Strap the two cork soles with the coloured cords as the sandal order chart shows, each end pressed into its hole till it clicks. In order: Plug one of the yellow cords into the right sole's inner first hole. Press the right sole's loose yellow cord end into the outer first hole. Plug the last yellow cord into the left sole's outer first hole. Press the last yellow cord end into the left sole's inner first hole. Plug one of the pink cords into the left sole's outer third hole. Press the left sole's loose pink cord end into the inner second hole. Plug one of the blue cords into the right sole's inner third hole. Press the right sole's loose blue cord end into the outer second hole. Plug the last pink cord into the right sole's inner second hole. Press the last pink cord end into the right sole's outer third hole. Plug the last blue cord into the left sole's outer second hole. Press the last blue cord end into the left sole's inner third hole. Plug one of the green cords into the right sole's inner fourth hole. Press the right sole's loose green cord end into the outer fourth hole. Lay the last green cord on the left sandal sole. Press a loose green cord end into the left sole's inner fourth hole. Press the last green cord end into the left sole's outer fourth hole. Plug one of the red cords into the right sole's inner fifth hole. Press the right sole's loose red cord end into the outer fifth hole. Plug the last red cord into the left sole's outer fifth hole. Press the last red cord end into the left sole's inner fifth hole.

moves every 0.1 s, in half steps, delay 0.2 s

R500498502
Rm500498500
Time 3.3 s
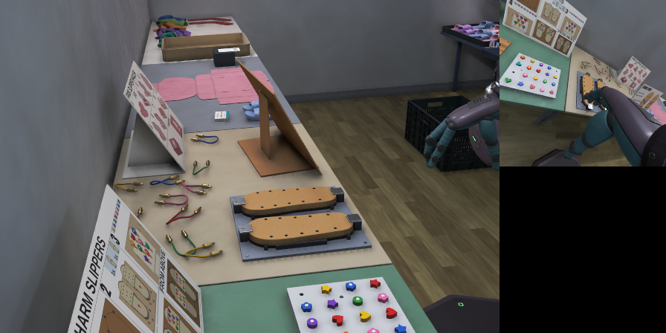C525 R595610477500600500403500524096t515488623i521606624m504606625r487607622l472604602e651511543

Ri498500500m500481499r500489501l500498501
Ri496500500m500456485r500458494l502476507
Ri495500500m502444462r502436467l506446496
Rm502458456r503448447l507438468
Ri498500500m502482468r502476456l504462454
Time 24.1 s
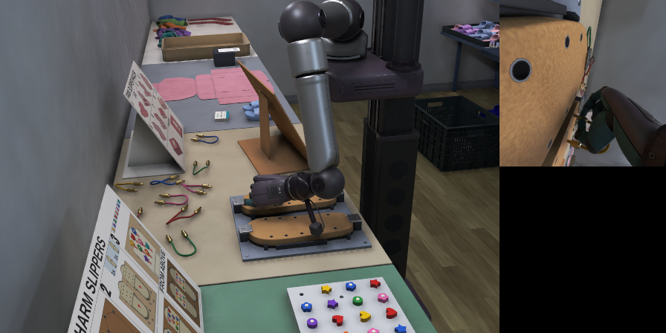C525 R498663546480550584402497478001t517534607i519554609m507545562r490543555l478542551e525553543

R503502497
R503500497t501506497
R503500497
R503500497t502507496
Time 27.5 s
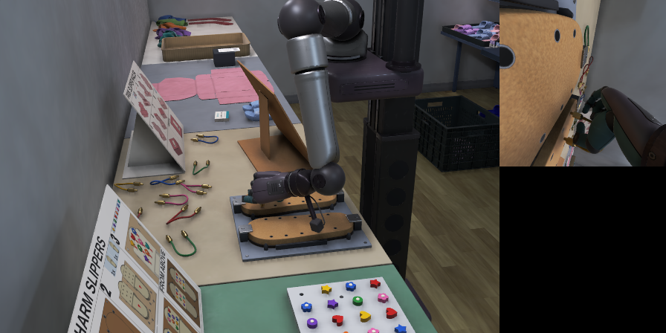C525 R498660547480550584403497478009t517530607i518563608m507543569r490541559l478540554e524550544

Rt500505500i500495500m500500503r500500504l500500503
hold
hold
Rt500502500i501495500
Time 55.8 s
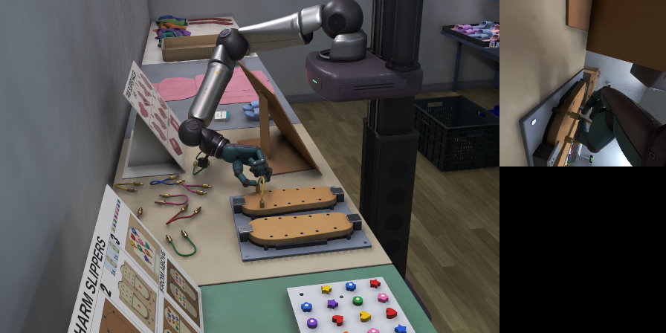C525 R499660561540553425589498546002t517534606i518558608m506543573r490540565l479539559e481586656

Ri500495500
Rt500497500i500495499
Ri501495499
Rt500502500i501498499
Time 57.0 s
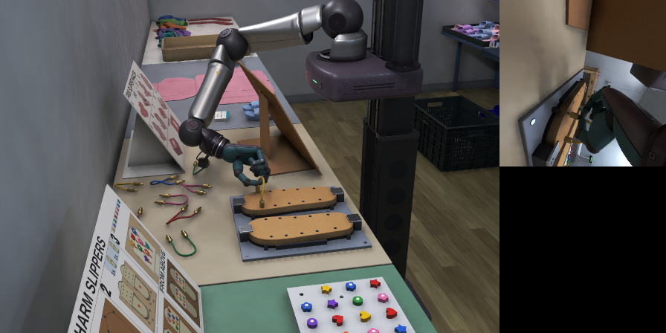C525 R499659561541553425589498546000t517535606i519550608m506544569r490540562l479539556e481586656

R499512504m500500497r500501497l500500498
R499514506m500500497l500501498
R499516506r500501498
R499516506m500501498r500501498l500501499
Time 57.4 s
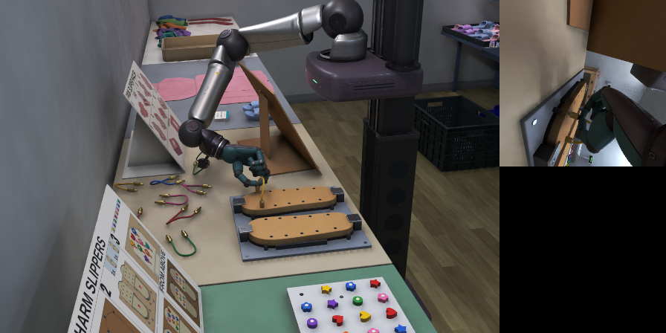C525 R499660561541552425588498547000t517536606i519550607m506544565r490541558l479539553e481587655

Rl500501499
Rm500501499r500501499
R499508504t503520488r499502499l500501499
hold
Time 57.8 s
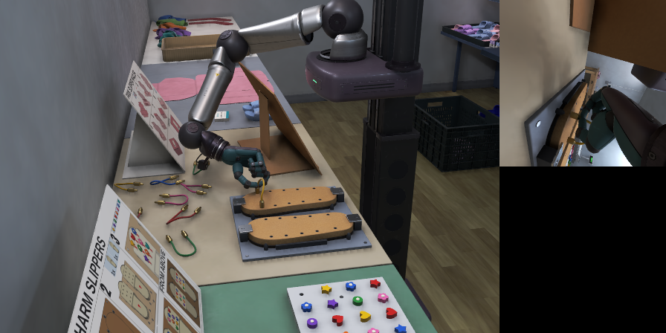C525 R499661561541553425588498547000t517537606i519550607m506545563r490542556l478541551e482587655

hold
R502504502t503518489i504484487m500500501r500500501l500500501
R502500500t502511494i502493494m500498503r500500503
R501498504t501496500i499511499m500500506r500499506l501498504
R498496508t500493499i498516500m500499507r500498506l501498507
R494494517t500491501i498517501l501498506
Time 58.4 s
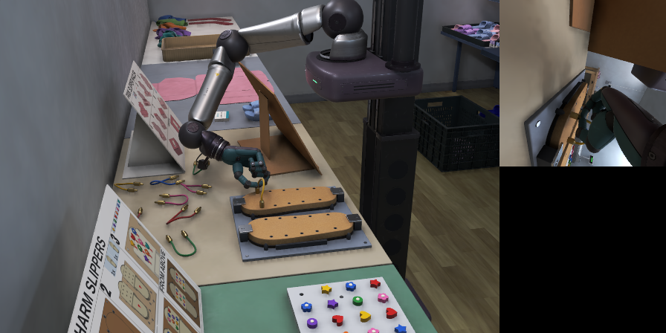C525 R499661561540553425589498546000t517537606i519552607m506544566r490543559l478541552e482587655

R486490524502498502500t500492501i499509501m500500502
R469476526511488517500t500496501i500502500m500500504r500500502l500500502
R451462526521474534500t500499500i500499500r500500502
R442454522526462547500r500500502
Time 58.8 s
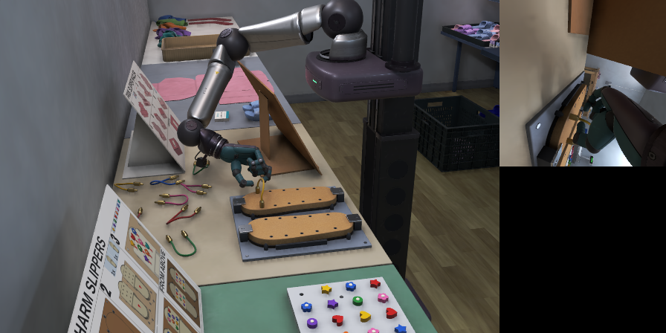C525 R496660565540555427588499548013t517527606i517567608m506544571r490541563l478539558e481584657

R438456519527456551500
R441462517525452551500r500499501
R443466518524448549500
R445472518522446546500
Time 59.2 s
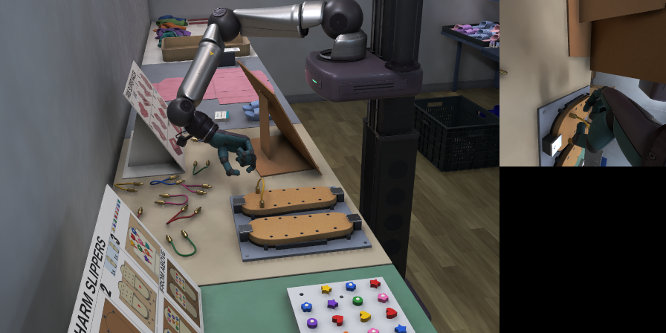C525 R486654569537575446572513568013t517528606i517567608m506543574r490541565l478539559e476566647

R447474519520444546500
R447476519517442543500
R447478517515438542500
R447480519514436538500
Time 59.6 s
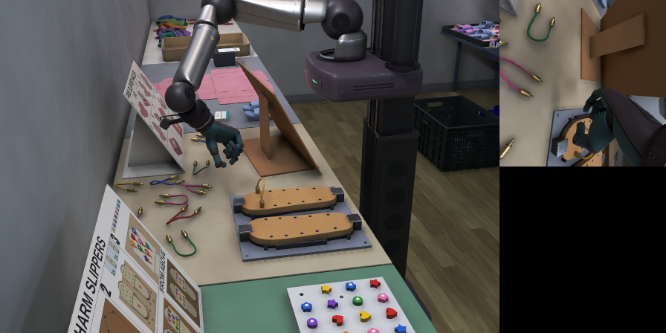C525 R476650573529590467542519589012t517528606i517567608m506543574r490540566l478539559e474552636

R447482517512436536500
R447484519511434533500
R447486519511434531500
R447486519510432529500
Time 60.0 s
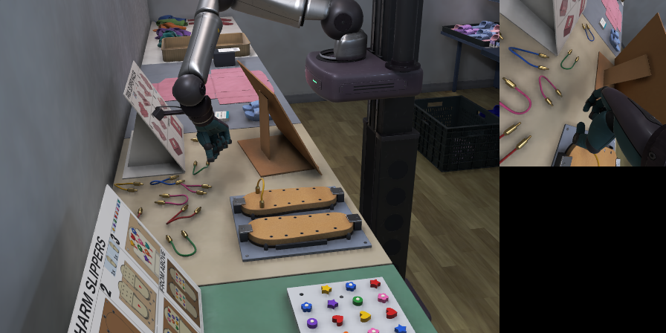C525 R468647576520596481507518598012t517528606i517567608m506543574r490540566l478539559e475545630

R447486517508430527500
R447488517507430522500
R447490519508428520500
R446490520508428518500
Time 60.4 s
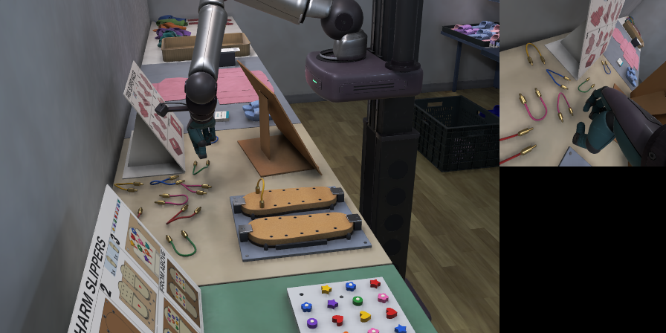C525 R458645579510599492466511593012t517528606i517567608m506543574r490540566l478539559e476538627

R444490520508428518500e512474519
R444492520509428516500e511478523
R443494518509428514500e510480527
R443496518510428510500e511482531
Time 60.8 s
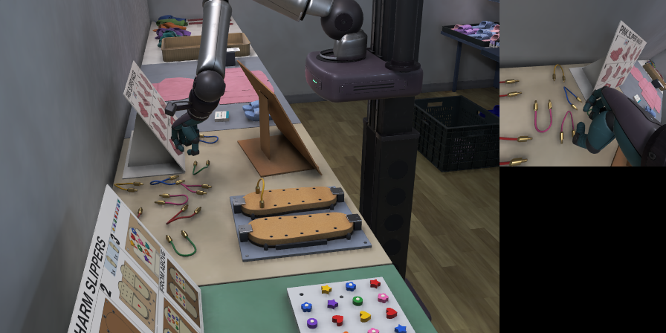C525 R448644582501600499430501571012t517528606i517567608m506543574r490540566l478539559e478532628

R441498517510428509500
R438498519512428509500
R438500521512428509500
R436502520515428507500
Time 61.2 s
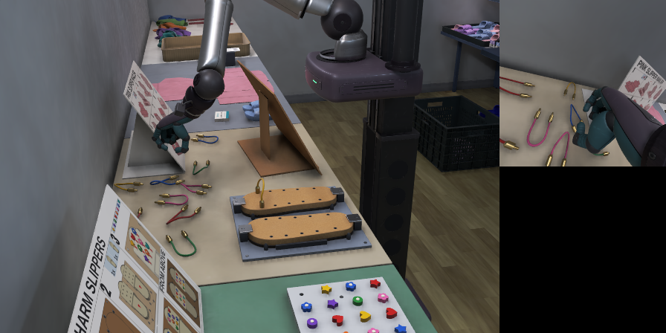C525 R437644585494600504407493536012t517528606i517567608m506543574r490540566l478539559e480529633

R434504520517428508500
R430508519519428506500e503506530
R430510519521428507500e500512527
R428516518523430505500e494520517
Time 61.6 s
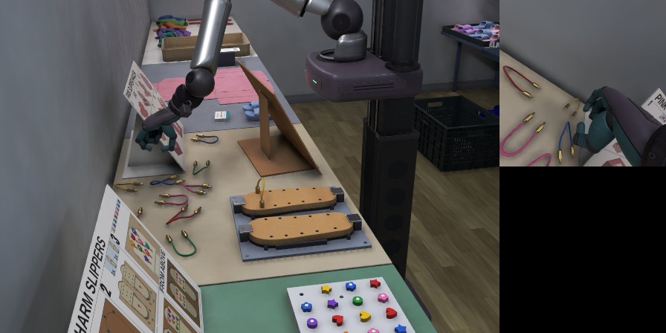C525 R426644588487599510401488493012t517528606i517567608m506543574r490540566l478539559e482527637

R426520518525432508500
R424528518529434507500
R427536516535436508500
R427550514539438507500
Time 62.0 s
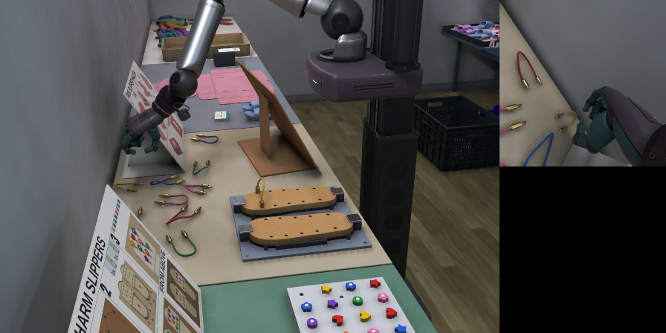C525 R413647591478596517413489452012t517528606i517567608m506543574r490540566l478539559e482529640

R434562511541444507500
R455548508529460507500
R479526503
hold
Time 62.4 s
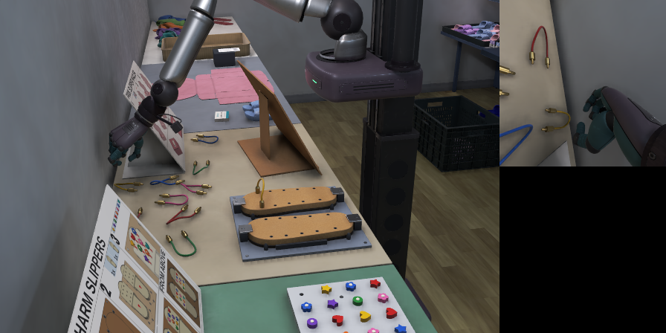C525 R400656593467590529435500424012t517528606i517567608m506543574r490540566l478539559e478536634

hold
R502498500500500500500
hold
hold
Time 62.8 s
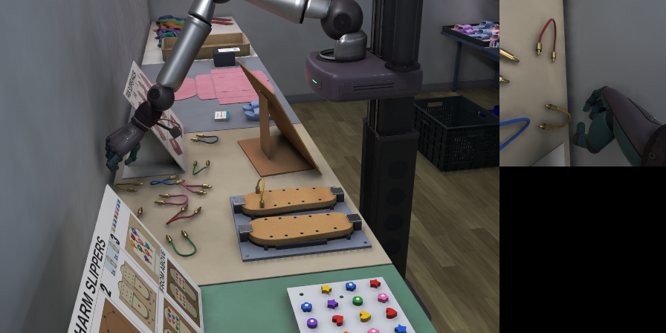C525 R399658594464588530440503420012t517528606i517567608m506543574r490540566l478539559e476540633

hold
R510526490500492500500
R521554482500486500500
R528574478500486500500
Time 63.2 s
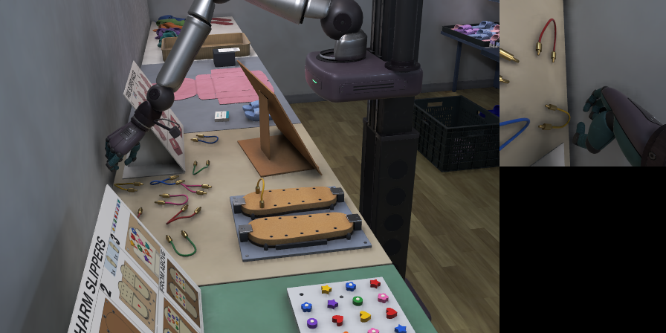C525 R399658593464588530440503420012t517528606i517567608m506543574r490540566l478539559e476540633

R527572482
R521560488
R516546493
R509532498
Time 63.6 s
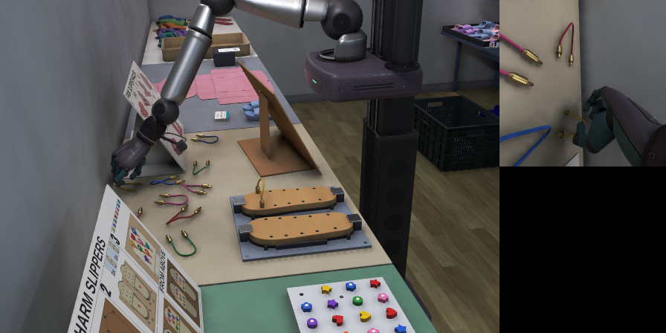C525 R402669590462588528445503416012t517528606i517567608m506543574r490540566l478539559e474549635

R504522499
R502512500
hold
hold
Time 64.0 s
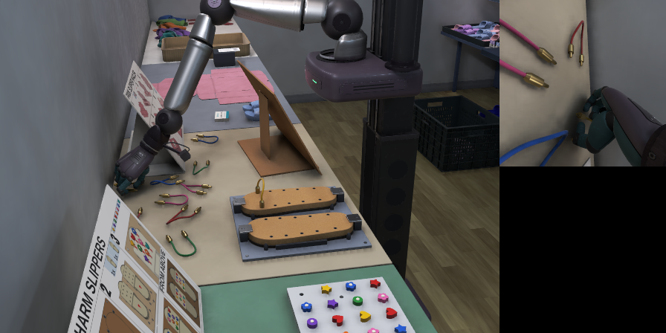C525 R404675589462588528445503416012t517528606i517567608m506543574r490540566l478539559e474555636

Rt501505500i501495500
hold
hold
Rt500503500i500495500
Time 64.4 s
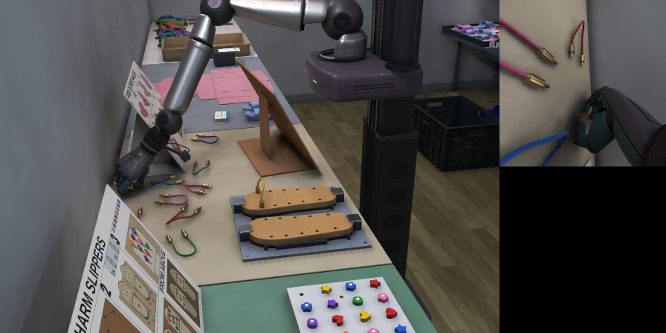C525 R404675589462588528445503416008t517530606i518563608m506543574r490540566l478539559e474555635

hold
Rt500501500i500496500
Rt500502500i500501501
Rt500501499i500498499
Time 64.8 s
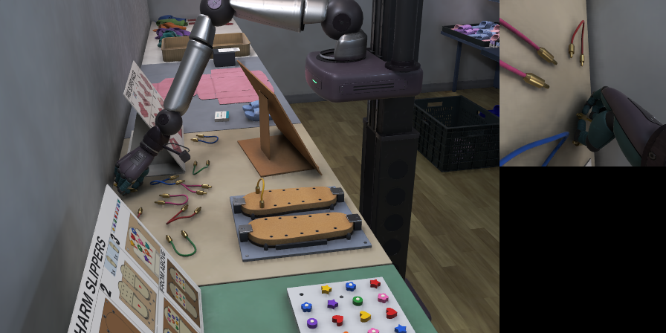C525 R403675589462588528445503416003t517533606i518559607m506543574r490540566l478539559e474556636

Rt501507496i502492496m500500498r500500498l501500498
Rt502512493i503486493m500500497r500500497
Rt502514492i503486492m500500497l501500497
Rt502515493i503485492m500500497r500500497
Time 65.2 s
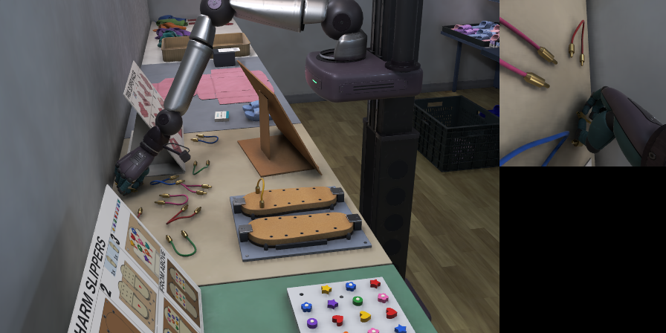C525 R403675589462588528445503416000t518535605i519557606m506543572r490540564l479539558e474556636

Rm500500497r500500497l501500498
Rm500500497l501500498
Rt501515492m500500497r500500497l500500498
hold
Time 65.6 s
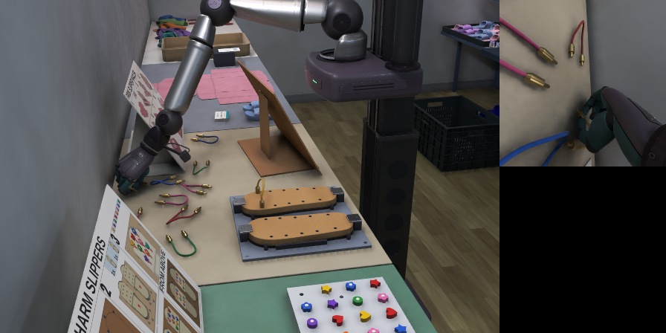C525 R404675589462588528445503416000t518535606i519557607m507543568r490540561l479539555e474556636

Rm500500497r500501497l500500498
R502500502
R502496502
R504494501500506500500m500501498r500501499l500501499e499496494
R507496495500518500500t501513493i503486492r500501499l500501499e498488473
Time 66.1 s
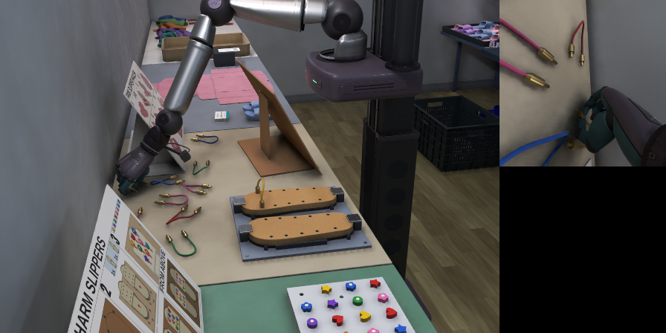C525 R403675589462588528445503416000t518535606i518557607m507543565r490541558l479539553e474556636

R512496492500532500500t500508495i502490494m500501498l500501499
R513496489500544500500t500505497i501493496r500501499l500501499
R513496487502552500500m500501499
R514498483502558500500t501507497i502492495r499501499l500501499e502484400
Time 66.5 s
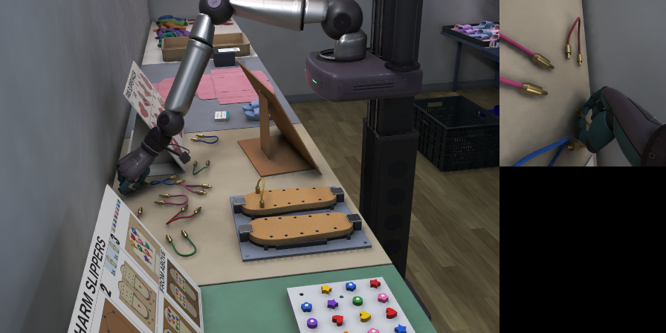C525 R405675589467589533434503425001t518535606i518557608m507545563r490542557l478541552e473553630

R513498480502562500500t501509496i502490494r499501499
R513498478500568500500t501511495i502489493
R511496478500570500500t501513493i502487491
R512498476502570500500t501514492i503486490
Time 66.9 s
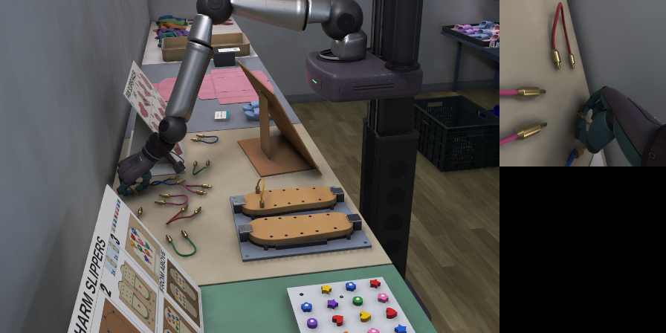C525 R407675586478588541414503448001t518535606i518556608m507545562r490543556l478542551e473552617

R512498474502570500500t502515492i503485490
R512498474502568500500t502516492i502484489
R512498476500564500500
R509498477500560500500
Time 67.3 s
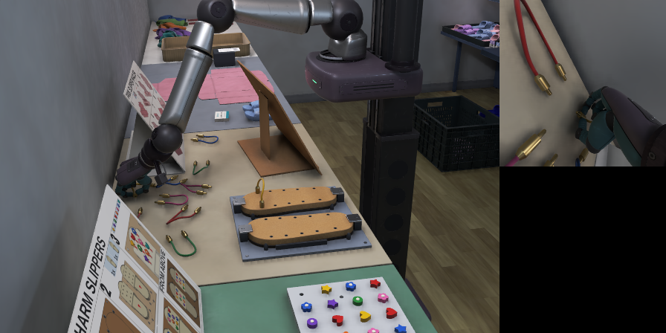C525 R409674582498588547400502492000t517536605i519556608m507545562r490543556l478542551e475557603

R509500479500554500500t502514493i503485490
R508504481500546500500t502509496i502489493r500501500
R507506487500534498500t502506498i502491495
R505504495500520498500
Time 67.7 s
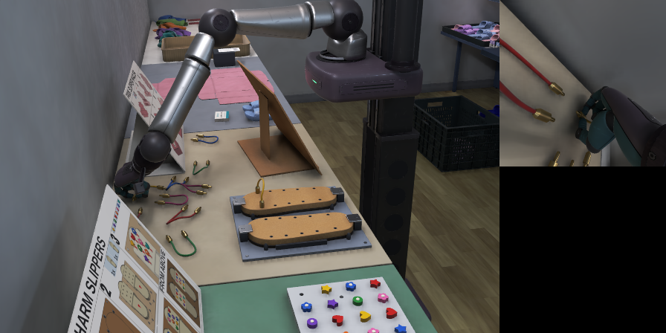C525 R411675578513588545403502524000t517536606i518557608m507545562r490543556l478542551e476565597

Rt502507497i502491494
R504502499500502500500t501509496i502489493
Rt501511495i502487492
Rt502513494i503486491
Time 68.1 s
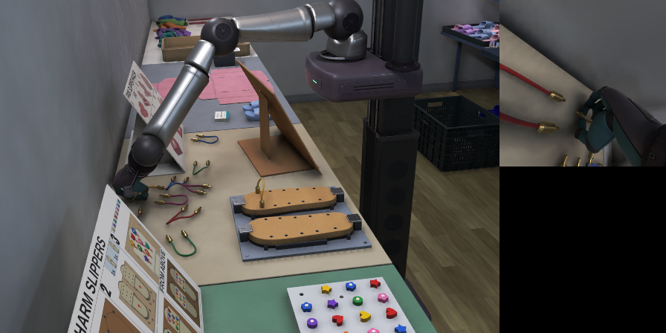C525 R412675577518588544406503533001t518535606i519556608m507545562r490543556l478542551e476568595

Rt502514493i503485490
Rt502516492i503483488
hold
hold
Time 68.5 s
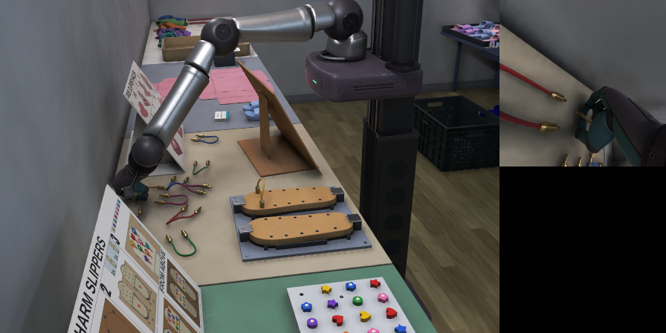C525 R412675576518588544406503533000t517536606i519556608m507545562r490543556l478542551e477568595

hold
hold
hold
hold
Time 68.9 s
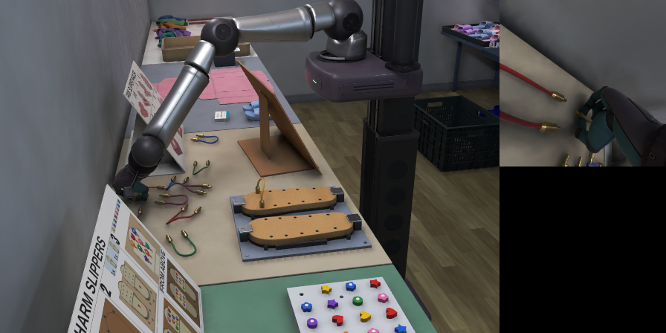C525 R412675576518588544406503533000t517536606i519556608m507545562r490543556l478542551e477568595

Rt502512494i503486491
Rt501505498i501494497
Rt500499500i500501500
Rt500497501i500503500
R501502504t500495501i499505500
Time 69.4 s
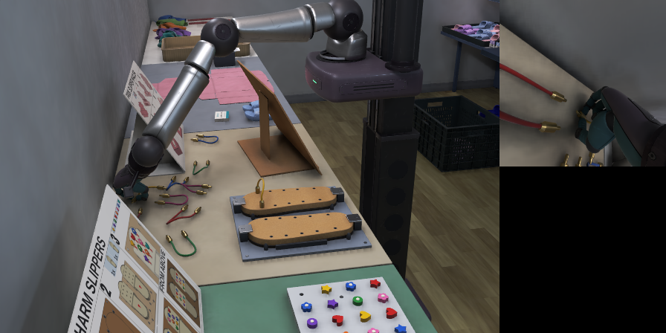C525 R412675576518588544406503533001t517535606i519557608m507545562r490543556l478542551e477568595

Rt500493500i499510500m500499505r500499502l500499501
Rt500491501i498511501m500498507r500498506l501498505
Rt500493500i499510501m500499508r500498504l501498504
Rt500499500m500499507r500498506l501499506
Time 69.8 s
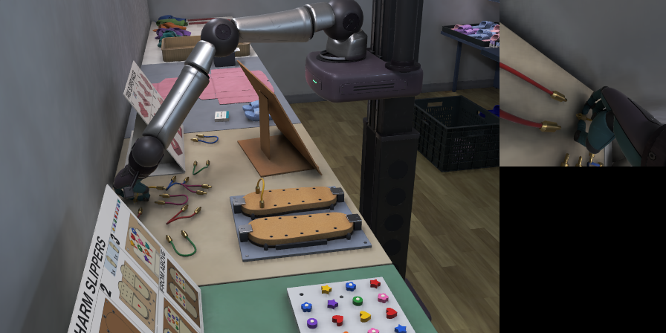C525 R412675576518588544406503533010t517529606i518563607m507545565r490543557l478541551e477569595

R501490504t500503500i499502501m500500506r500499506l501499505
R501476504t500505499i500497500m500500503r500499504
R501454504t500508497i501491497m500500498r500500499l500500499
R502434502498498502500t501511495i502487495l501500497
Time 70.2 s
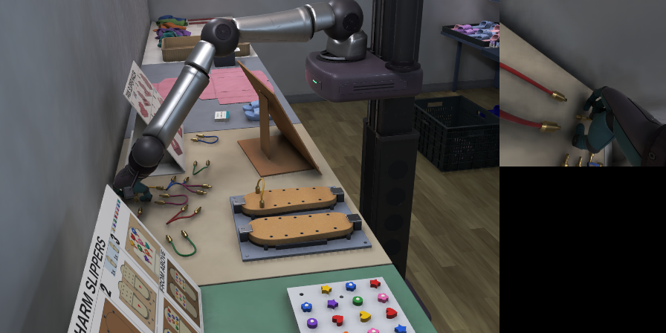C525 R412675577518588544406503533015t517527607i517569608m507543574r490540565l479539558e476567595

R507430504487486503500t500499501i500501501m500500501r500500501l500500501
R510436509472472506500t500495502i499505503r500500502l500500502
R511450513459460507500l500500502
R509462512451454507500r500500501l500500501e500406609
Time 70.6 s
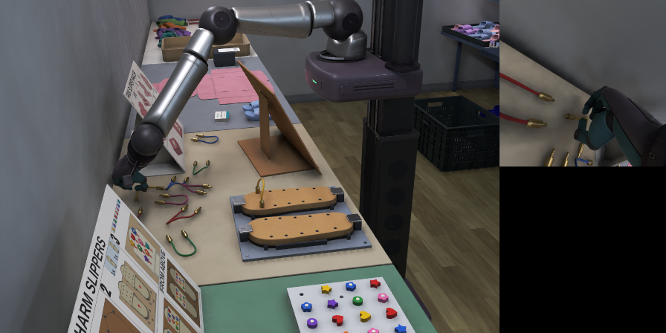C525 R412665577515590541404503529005t518533605i518562606m507543573r490540564l479539558e475554601

R506474512446452502500r500500501
R502480511441452499500
R494486515440454494500
R490490518440458492500
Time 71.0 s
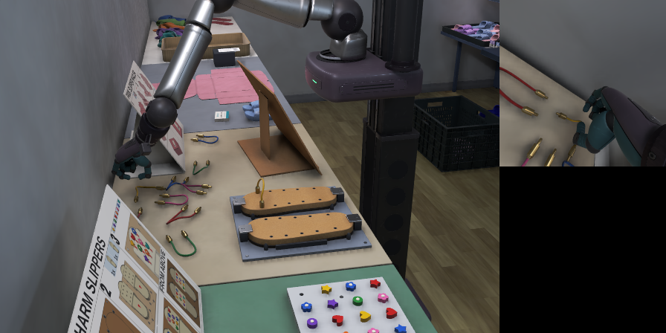C525 R412659577504598518400504502012t517528606i517566608m507543574r490540566l478539560e476540620

R488494518450468493500
R488498516461478493500e504514556
R488502516468484495500e503544577
R485504519472486496500e512590628
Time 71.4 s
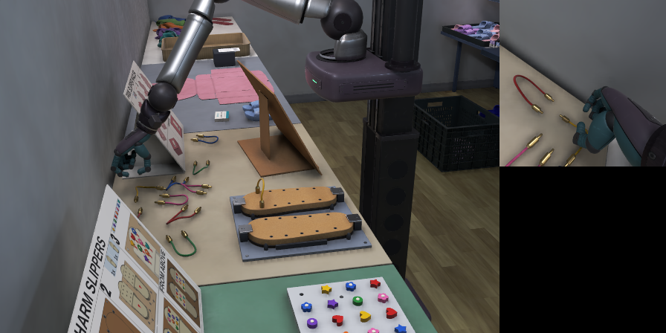C525 R411658579508599488403505478012t517528606i517566608m507543574r490540566l478539560e477540635

R484500523476488499500e517618641
R489496520484492498500
hold
hold
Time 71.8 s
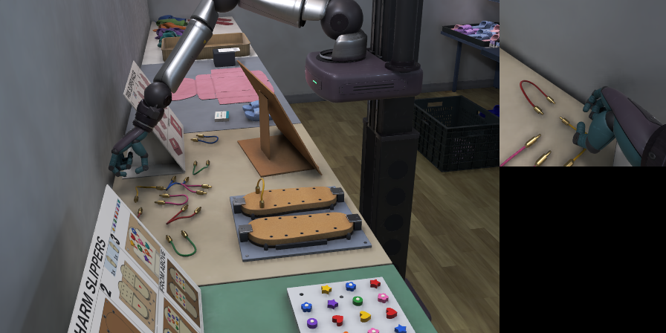C525 R409659581512596474405504470012t517528606i517566608m507543574r490540566l478539560e479554654

hold
hold
R510528482
R518556465500498500500
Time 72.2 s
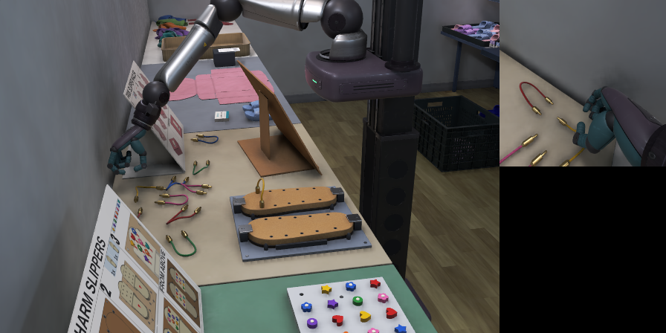C525 R408658582512595472405503469012t517528606i517566608m507543574r490540566l478539560e479556656

R520576455
R517574463
R510560476
R507546485
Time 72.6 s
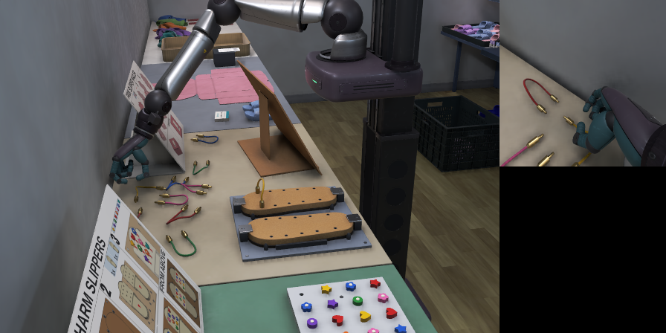C525 R410667577513595472405503468012t517528606i517566608m507543574r490540566l478539560e476560648

R503532495500500502500
R502522498
R502512500
hold
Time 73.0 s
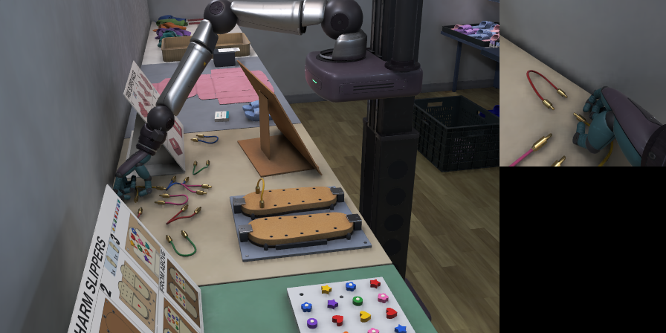C525 R411675574513595472405503468012t517528606i517566608m507543574r490540566l478539560e475564644

hold
Rt500505501i500496501
hold
Rt500504500i500496500
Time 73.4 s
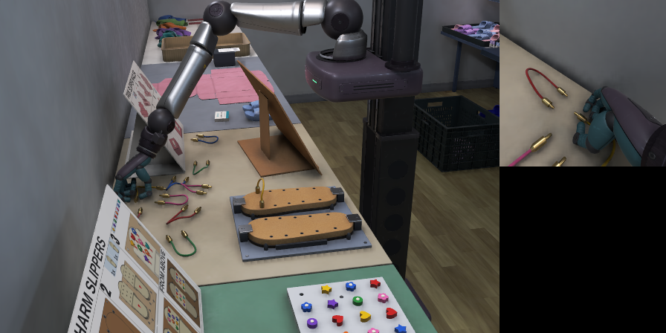C525 R411676574512595472405502468011t517528606i518565607m507543574r490540566l478539560e475564643

Rt500502500i501495500
Ri501495500
Rt500502500
Rt500499500i499500500
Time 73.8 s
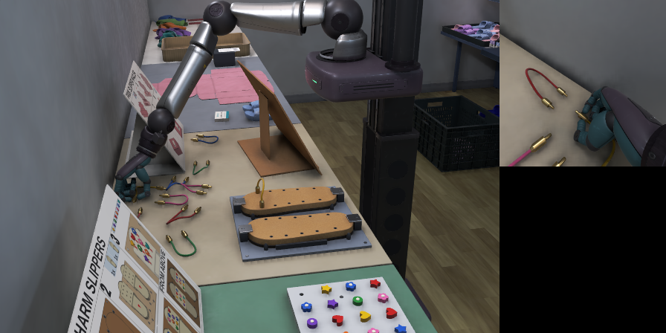C525 R411676574512595472405502468004t518533606i518560607m507543574r490540566l478539560e475564643

Rt501504497i501495497m500500499r500500499l501500499
Rt501511494i502490494m500500497r500500497l501500497
Rt502515492i503486492
Rt501512494i502489494m500500497r500500497
